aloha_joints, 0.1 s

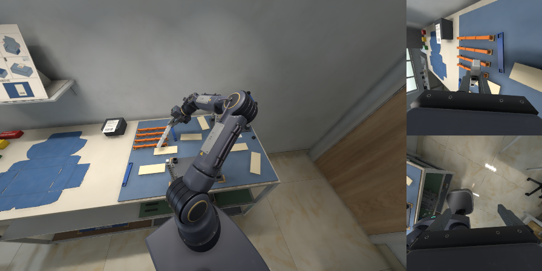R joints 11 3 18 82 -21 97 4, 390 -296 396, 0 0 -100, 0 -100 0, 110. L joints 3 55 -82 88 2 50 1, 226 655 154, -58 41 -71, 61 -36 -71, 17. Torso joints 575. Base. Head 53 49. Camera 20 63 726, 40 52 -75, 80 -61 0
[0.045, 0.953, -1.439, 1.542, 0.028, 0.874, 0.010, 0.16, 0.194, 0.058, 0.312, 1.425, -0.368, 1.696, 0.078, 1.00, 0.575, 0.000, 0.000, 0.000, 0.921, 0.850]

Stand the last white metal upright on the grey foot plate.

[-0.048, 0.977, -1.546, 1.627, 0.099, 0.886, 0.231, 0.00, 0.194, 0.058, 0.312, 1.425, -0.367, 1.696, 0.077, 1.00, 0.575, 0.000, 0.000, 0.000, 0.918, 0.849]
